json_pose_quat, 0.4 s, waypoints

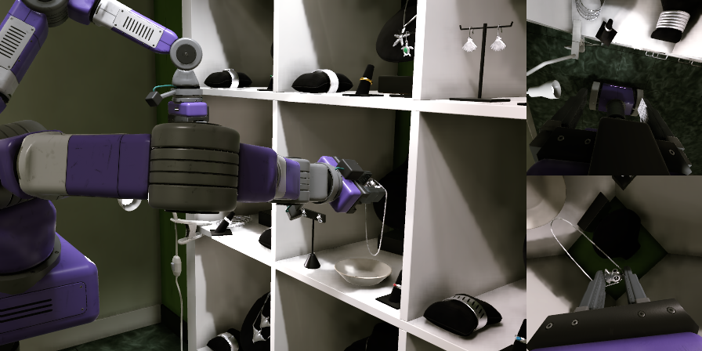R 630 -285 184, 98 14 -17, -1 82 58, 35. L 452 94 203, 0 0 -100, 0 -100 0, 94. Camera -122 -995 391, 57 80 -18, 81 -58 1
{"right": {"position": [0.630, -0.285, 0.184], "rotation": [0.598, 0.184, 0.742, 0.240], "gripper": 0.035}, "left": {"position": [0.452, 0.094, 0.203], "rotation": [0.000, -1.000, 0.000, 0.000], "gripper": 0.094}}

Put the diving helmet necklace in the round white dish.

{"right": {"position": [0.621, -0.281, 0.126], "rotation": [0.571, 0.068, 0.806, 0.138], "gripper": 0.030}}
